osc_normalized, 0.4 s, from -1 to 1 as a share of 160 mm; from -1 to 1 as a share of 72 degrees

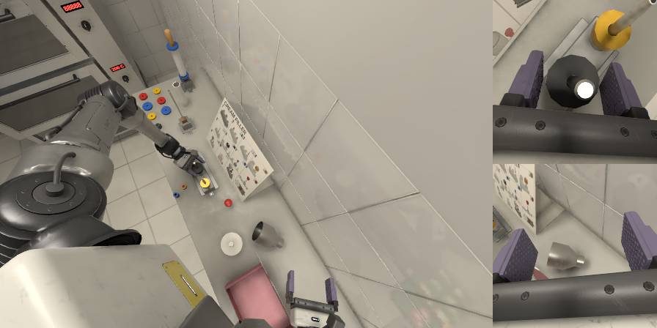R 250 -155 394, 77 54 -35, 57 -82 0, 94. L 266 436 127, 18 -65 -73, -96 -27 0, 63. Base. Head 45 69. Camera 200 40 1011, 26 26 -93, 71 -71 0

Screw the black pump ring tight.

[0.000, 0.000, 0.000, 0.000, 0.000, 0.000, -1.00, 0.003, 0.000, 0.001, -0.002, 0.000, 0.270, -0.34, 0.000, 0.000, 0.000, 0.000, 0.000]
